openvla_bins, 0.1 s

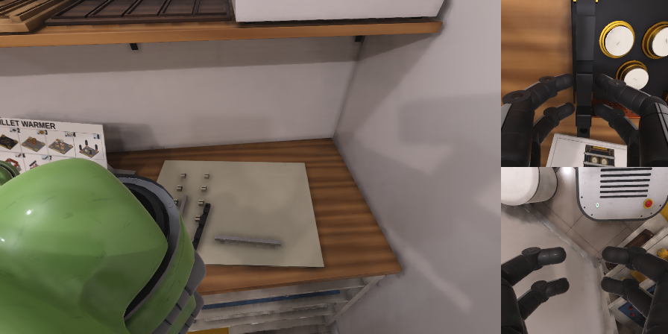R 237 645 534, 0 69 72, -78 -45 44, 34, tips 19 -25 130, 18 25 131, -18 25 131, -18 -25 130. L -548 204 679, 1 70 72, -100 7 -6, 22, tips 18 19 147, 18 -19 147, -18 -19 146, -18 19 146. Base. Head 39 46. Camera 1600, 0 -70 -72

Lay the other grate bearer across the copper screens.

128 128 128 128 128 128 68 128 128 128 128 128 128 128 128 128 128 128 128 128 128 128 128 128 128 46 128 128 128 128 128 128 128 128 128 128 128 128 128 128 128 128 128
